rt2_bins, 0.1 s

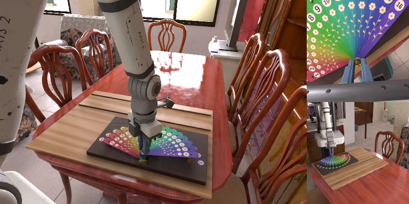R 438 -22 84, 0 0 -100, -36 -93 0, 14. Base. Camera 76 -258 513, 75 43 -51, 51 -86 3

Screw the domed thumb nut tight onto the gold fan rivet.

0 128 128 128 128 128 83 228 128 128 128
